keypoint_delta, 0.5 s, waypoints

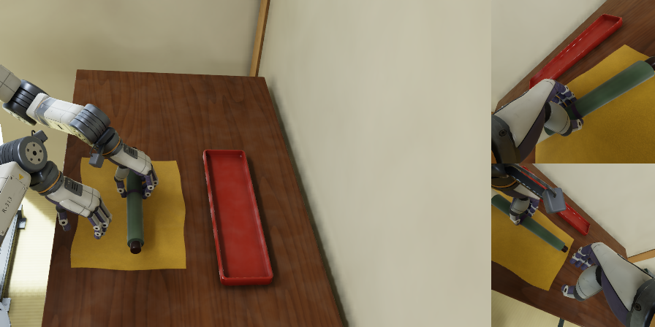R -226 952 946, 0 100 0, 99 0 13, 48, tips 15 15 125, 21 79 125, 4 79 125, -12 79 122, -27 81 109. L -142 1028 1149, 0 100 0, -99 0 -14, 33, tips 15 -21 124, 21 -70 125, 4 -70 125, -13 -70 121, -27 -67 109. Base. Camera 1080, 8 61 78, 99 -13 0

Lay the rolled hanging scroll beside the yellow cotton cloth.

R500500501495501499504501500t500500500i500500500m500500500r500500500l500500500 L498519499516499503486499498t500483496i500509498m500504499r500501500l500500500 B500500500
